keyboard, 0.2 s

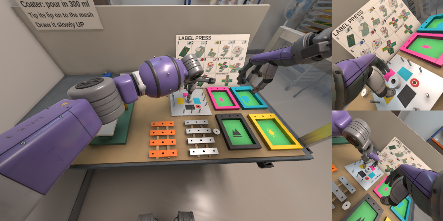R 285 237 316, 0 100 -1, -30 1 96, 39, tips 15 20 124, 24 74 125, 6 73 125, -10 40 66. L 123 389 445, -1 100 -1, -27 -1 -96, 52, tips 15 -13 124, 24 -80 126, 6 -80 125, -10 -40 66. Base. Head -3 50. Camera 464, 0 76 65, 100 0 0

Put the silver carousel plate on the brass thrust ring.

L> d2 f1 w1
